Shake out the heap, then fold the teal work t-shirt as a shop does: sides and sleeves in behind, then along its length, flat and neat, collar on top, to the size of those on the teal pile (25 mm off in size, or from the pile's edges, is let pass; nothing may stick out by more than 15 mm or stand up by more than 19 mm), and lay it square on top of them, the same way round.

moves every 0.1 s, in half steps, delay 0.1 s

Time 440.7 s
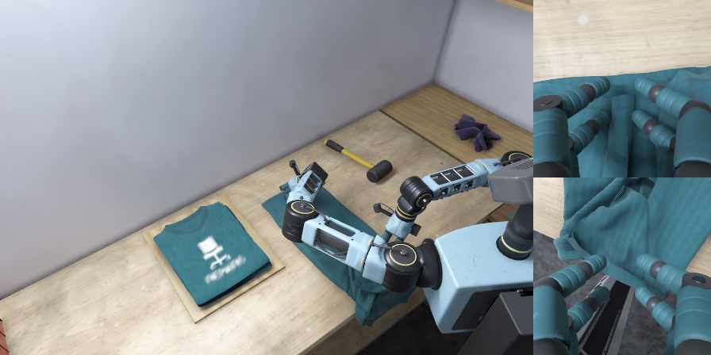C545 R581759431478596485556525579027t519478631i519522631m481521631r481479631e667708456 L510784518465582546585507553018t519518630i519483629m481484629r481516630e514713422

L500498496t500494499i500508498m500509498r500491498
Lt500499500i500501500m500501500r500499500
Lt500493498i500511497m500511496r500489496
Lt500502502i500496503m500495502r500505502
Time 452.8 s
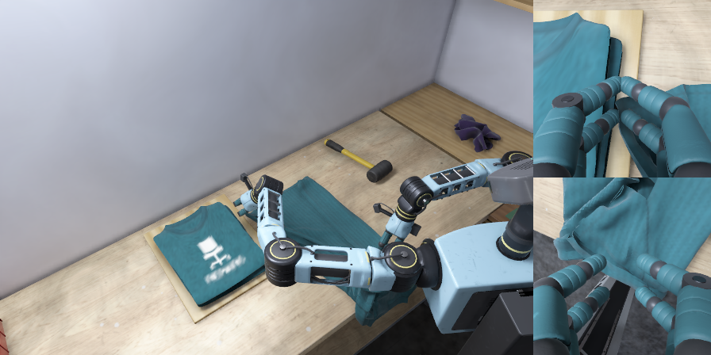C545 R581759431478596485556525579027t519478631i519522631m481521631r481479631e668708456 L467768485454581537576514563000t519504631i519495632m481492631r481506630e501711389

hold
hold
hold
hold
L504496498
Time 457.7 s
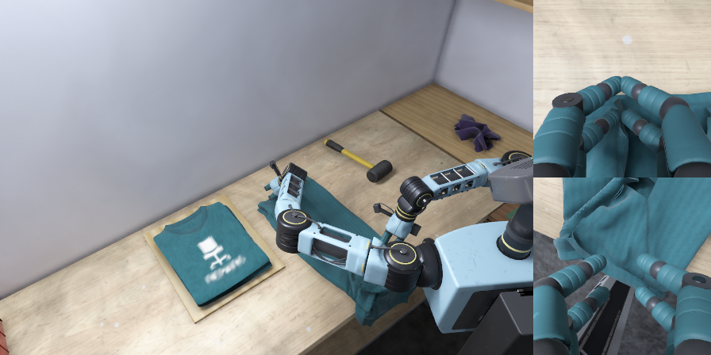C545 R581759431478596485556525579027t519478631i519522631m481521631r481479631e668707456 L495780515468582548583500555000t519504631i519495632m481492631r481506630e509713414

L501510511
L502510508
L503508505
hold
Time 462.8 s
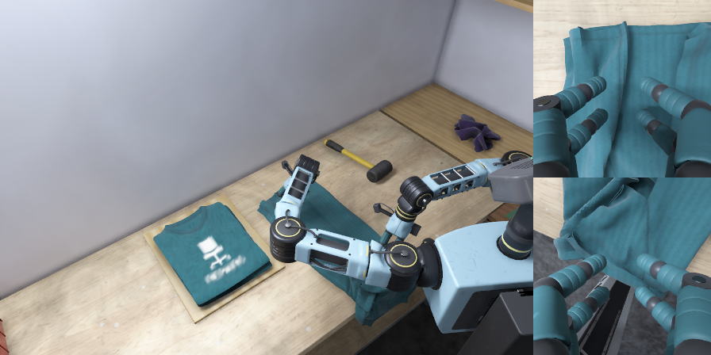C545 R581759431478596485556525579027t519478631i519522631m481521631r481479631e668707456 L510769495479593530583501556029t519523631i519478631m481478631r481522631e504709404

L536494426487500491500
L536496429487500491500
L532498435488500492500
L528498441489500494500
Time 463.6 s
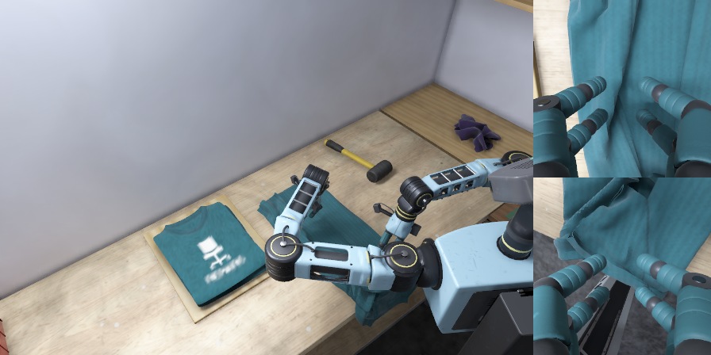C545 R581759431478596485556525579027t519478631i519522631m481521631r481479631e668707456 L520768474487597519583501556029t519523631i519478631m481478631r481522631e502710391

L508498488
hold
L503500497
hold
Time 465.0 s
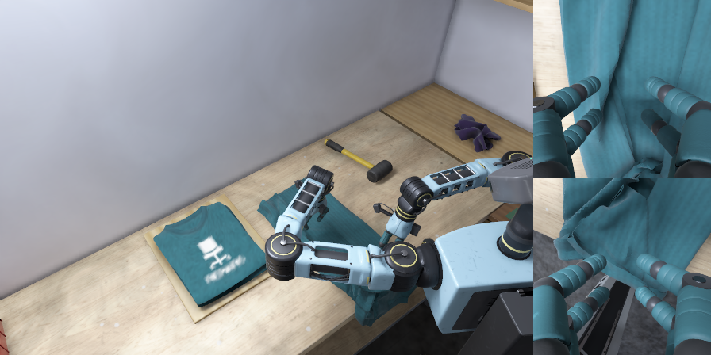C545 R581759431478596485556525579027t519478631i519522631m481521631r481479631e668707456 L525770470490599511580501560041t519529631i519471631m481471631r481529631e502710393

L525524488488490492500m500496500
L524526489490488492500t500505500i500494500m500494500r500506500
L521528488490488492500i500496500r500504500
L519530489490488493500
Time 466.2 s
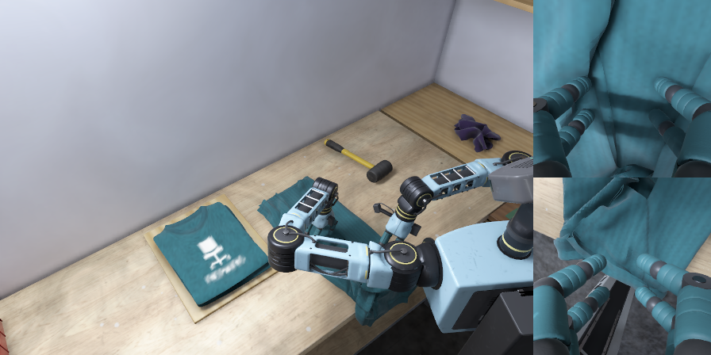C545 R581759431478596485556525579027t519478631i519522631m481521631r481479631e668707456 L533786465497600497572504569057t519537631i519463631m481463631r481536631e503712400

hold
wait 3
Lt500498500i500502500m500502500r500498500
L504498500t500496500i500507500m500507500r500493500
L505498502t500490499i500516498m500516498r500484498
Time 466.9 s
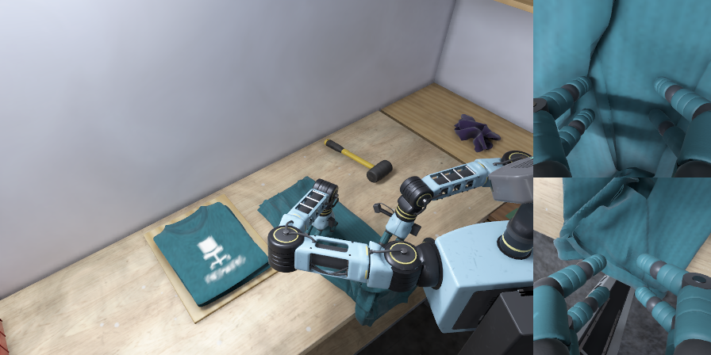C545 R581759431478596485556525579027t519478631i519522631m481521631r481479631e668707456 L534787465497600497572504569056t519536631i519464631m481464631r481536631e503712400

L506498504t500482496i500527493m500527493r500473493
L506498504t500479495i500529491m500529491r500471491
L508498503t500502501i500495501m500494501r500506501
Lt500507503i500487505m500487505r500513505
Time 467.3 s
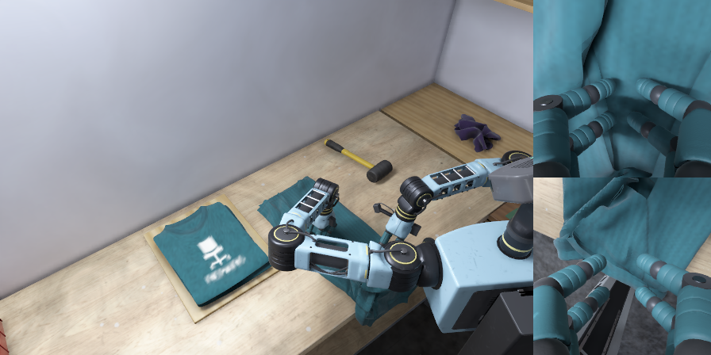C545 R581759431478596485556525579027t519478631i519522631m481521631r481479631e668707456 L534787466497600497572504569010t519517627i519490625m481490625r481510625e503712400

L507498501t500510503i500483505m500483505r500517505
L505500502t500502501i500494502m500494502r500506502
L506500504
L506498504t500499500i500502500m500502500r500497500
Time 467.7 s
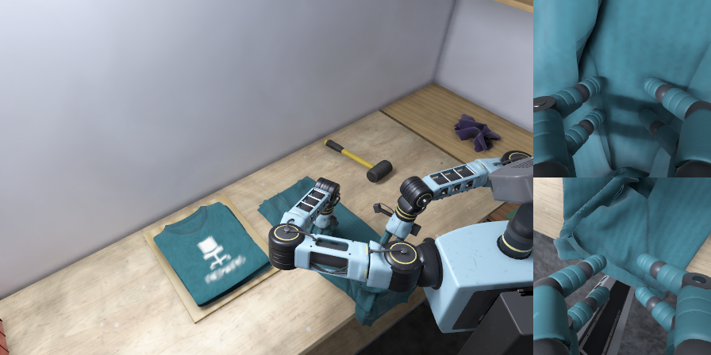C545 R581759431478596485556525579027t519478631i519522631m481521631r481479631e668707456 L535787466497600497572504569035t519526631i519475631m481474631r481525631e504712401

L508498503t500493498i500511497m500512497r500488497
L508498503t500486496i500521493m500521493r500479493
L508498503t500479492i500531486m500531486r500470486
L506498504t500482493i500525488m500525488r500475488
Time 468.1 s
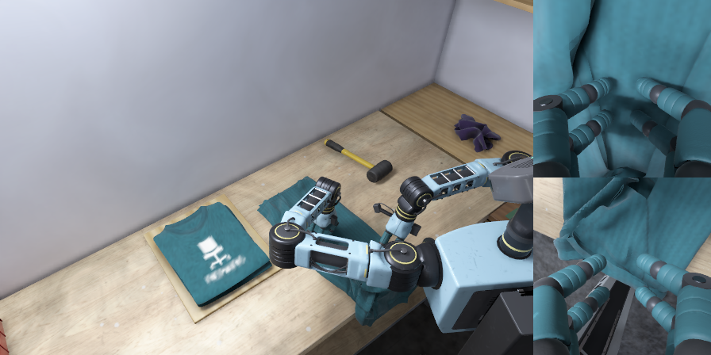C545 R581759431478596485556525579027t519478631i519522631m481521631r481479631e668707456 L536787467497600497572504569012t519516628i519488627m481488627r481512627e504712402

L505498502t500508504i500486506m500486506r500514506
hold
hold
Li500491503
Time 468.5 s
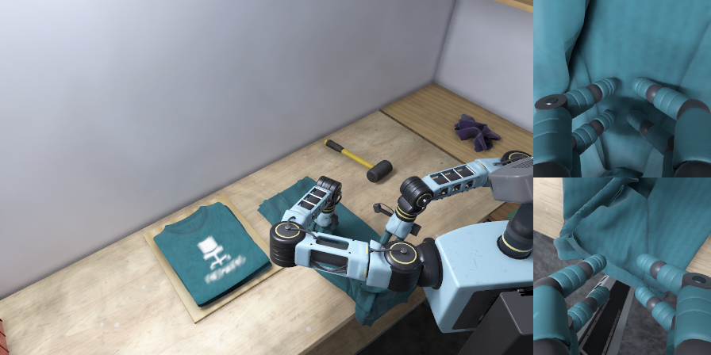C545 R581759431478596485556525579027t519478631i519522631m481521631r481479631e668707456 L536787468497600497572504569017t519518630i519485630m481484630r481516630e504712403

hold
Lm500499500
L502494499r500500499e499510498
L501488497m500501500r500499500
L501476497m500501500r500501500
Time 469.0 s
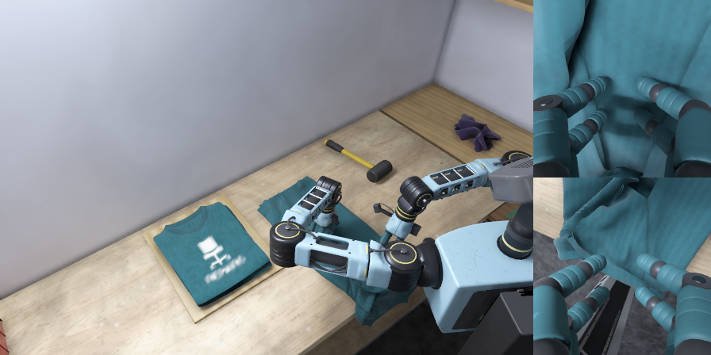C545 R581759431478596485556525579027t519478631i519522631m481521631r481479631e668707456 L536787468497600497572504569025t519521631i519479631m481479631r481521631e504712403

L501458497m500500501r500501500
L500448496500502500500m500499500
L499446489500504500500
L496448486500506500500t500501500i500499500
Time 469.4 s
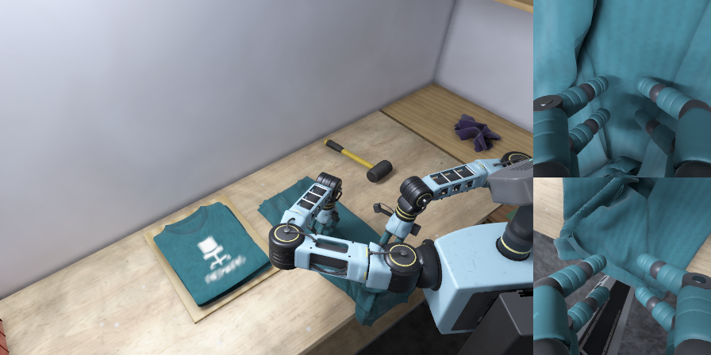C545 R581759431478596485556525579027t519478631i519522631m481521631r481479631e668708456 L536781468497600498572504569025t519521631i519479631m481479631r481521631e504712402

L489450481502508499500
L486452474501510497500t500501500m500499500r500501500
L480454465501510497500
L475458459499510498500t500501500i500499500
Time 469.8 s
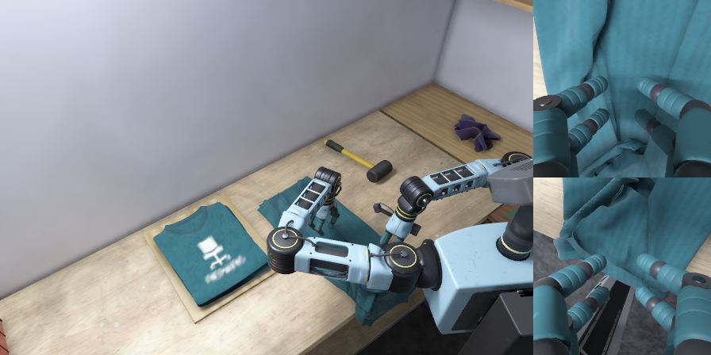C545 R581759431478596485556525579027t519478631i519522631m481521631r481479631e668708456 L535773465498600499575502566026t519521631i519479631m481479631r481521631e502711397

L469462452500510500500
L466464445500510500500i500499500m500499500r500501500
L462468441500510500500
L457472436499508498500t500501500i500499500
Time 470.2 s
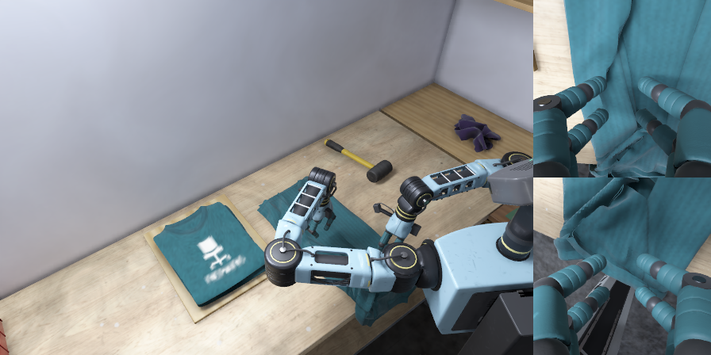C545 R581759431478596485556525579027t519478631i519522631m481521631r481479631e668708456 L529766458499600499579501561028t519522631i519478631m481478631r481522631e501711387

L455478430499508498500
L457482434501508497500
L467488447500506500500
L480494465500504500500
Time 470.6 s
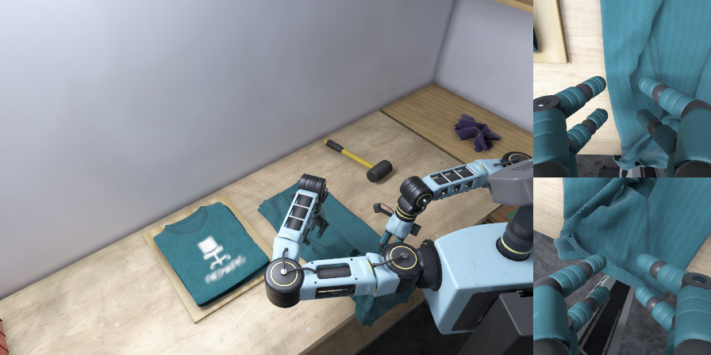C545 R581759431478596485556525579027t519478631i519522631m481521631r481479631e668708456 L522762447500600500582500557030t519523631i519477631m481477631r481523631e502711373

L490496483e505508482
L497498493
hold
hold
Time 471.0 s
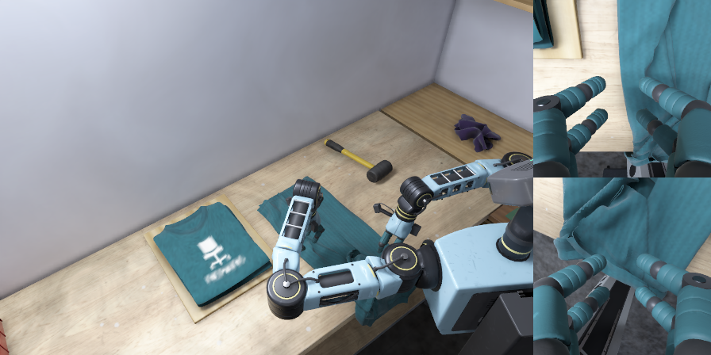C545 R581759431478596485556525579027t519478631i519522631m481521631r481479631e668708456 L519762443500600500583500556030t519523631i519477631m481477631r481523631e503713368

hold
hold
R504498500 L504498500
R505500502 L506498504500502500500 B499500502
R507500506500502500500 L509498509 B498501504
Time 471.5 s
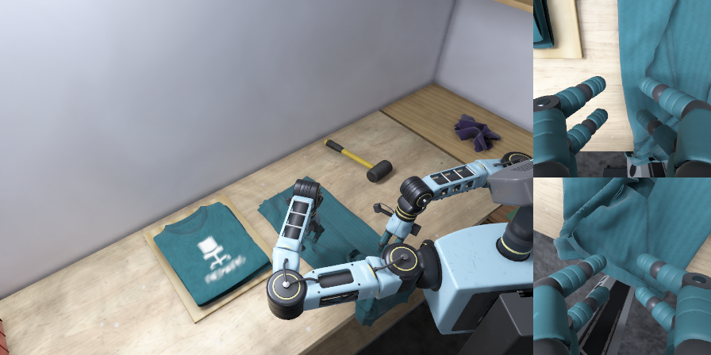C545 R581759431478596485556525579027t519478631i519522631m481521631r481479631e668708456 L519762443500600500583500556030t519523631i519477631m481477631r481523631e503713368

R510500507 L510498513500504500500 B497501506
R511498510500504500500 L511500519 B497501508
R514498516500504500500 L513500525500504500500 B496501510
R517498518500506500500 L519498531501506502500 B496501511
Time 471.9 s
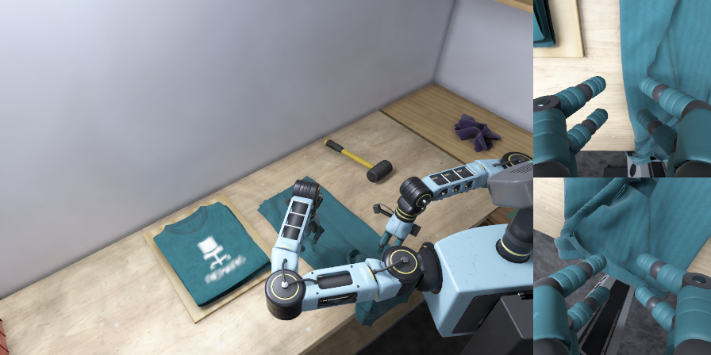C545 R581759430478596485556525579027t519478631i519522631m481521631r481479631e667708456 L518762442500600500583500556030t519523631i519477631m481477631r481523631e502712368

R518500520500506500500 L522498534501506502500 B495502512
R522500523500508500500 L525498539501508502500 B494502514
R521500528500508500500 L524498544502508499500 B493502515
R524498529500508500500 L528498547502508499500 B493502517
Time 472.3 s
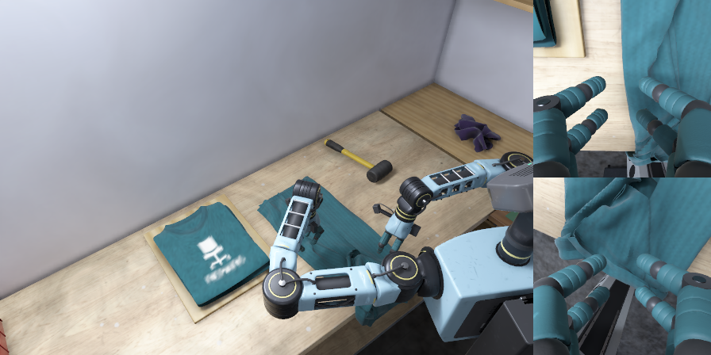C545 R581759430478596485556525579027t519478631i519522631m481521631r481479631e667708456 L518762442500600500583501556030t519523631i519477631m481477631r481523631e500711368

R526498532500508500500 L530498550502508499500 B493502518
R529498535500510500500 L532498556500510500500 B492502520
R530500537502510499500 L534498559500510500500 B492503521
R531500539502510499500 L536498560500510500500 B491503521
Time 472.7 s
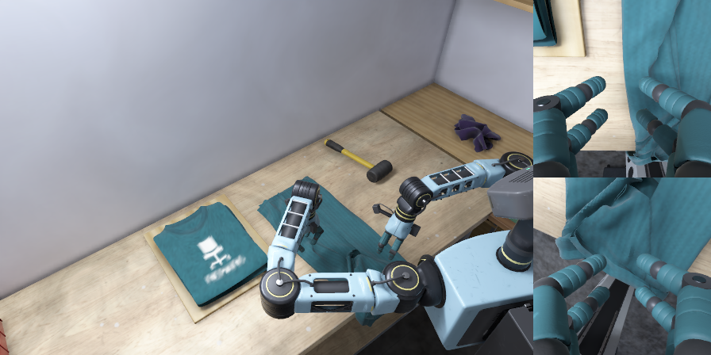C545 R581759430478596485555525579027t519478631i519522631m481521631r481479631e667709457 L518762442500600500583500556030t519523631i519477631m481477631r481523631e499710368

R531500539502512499500 L535498563502510499500 B491503522
R534500540500512500500 L539498566503512501500 B490503523
R534498541500512500500 L541498569503512501500e510490579 B490503524
R536498545500512500500 L541498569501512502500e512488578 B490503524
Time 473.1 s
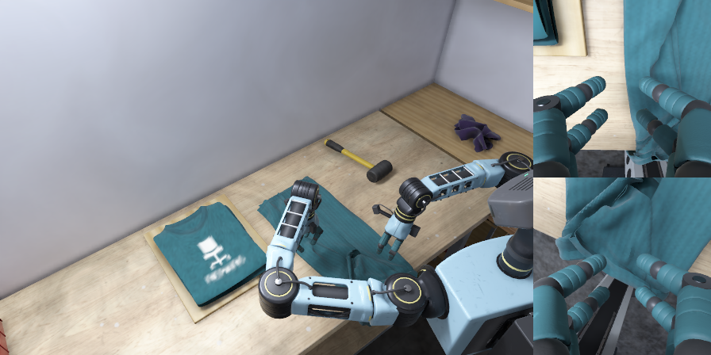C545 R580759430478596485555525580027t519478631i519522631m481521631r481479631e666709457 L518762442500600500583500556030t519523631i519477631m481477631r481523631e498709368

R536498545500512500500 L541498571500512500500e514486579 B490503525
R537500547500512500500 L542498573502512499500 B490503525
R536500545500512500500 L540498574503514501500 B490503525
R536500545500512500500 L542498573503514501500 B490503525
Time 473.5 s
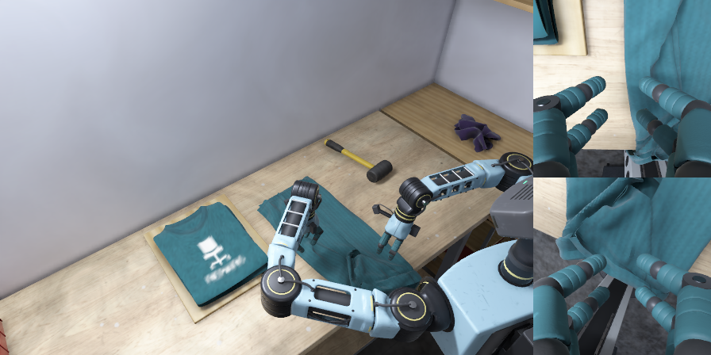C545 R580759430478596485555525580027t519478631i519522631m481521631r481479631e667709457 L518762441500600499582500557030t519523631i519477631m481477631r481523631e499707367

R536500545500512500500 L542498573503512501500 B489503525
R536498545502512499500 L542498573503512501500 B489503525
R536498545502512499500 L541498571503512501500 B490503525
R536498545502512499500 L541498571500512500500 B490503524
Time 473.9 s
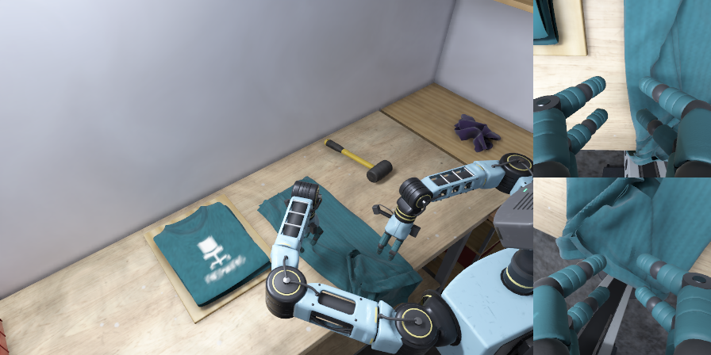C545 R580759429478596485555525580027t519478631i519522631m481521631r481479631e667709456 L518762441500600500582500557030t519523631i519477631m481477631r481523631e502707366

R534500546500512500500 L539500570500512500500 B490503524
R535500543500512500500 L540498568502512499500 B491503523
R534498540500512500500 L538498564503512501500 B491503522
R531498539500512500500 L535498563503512501500 B491503521
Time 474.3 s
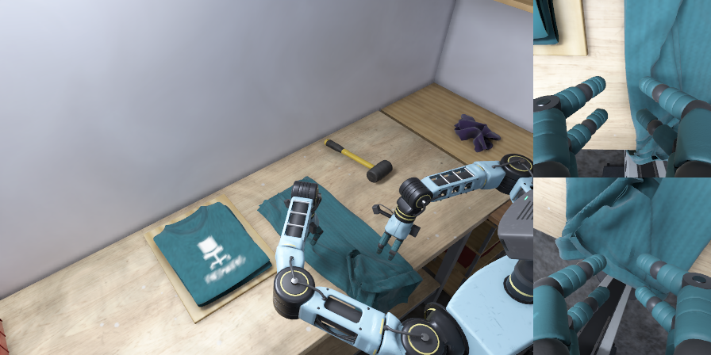C545 R580759430478596485555525580027t519478631i519522631m481521631r481479631e667709455 L518762441500600499582500557030t519523631i519477631m481477631r481523631e506707366

R530500537500510500500 L534498559501510502500 B492502520
R527500534500510500500 L532498556503510501500 B493502519
R527500534500508500500 L530500552503508501500 B493502517
R523500531500508500500 L529500548503508501500 B493502516
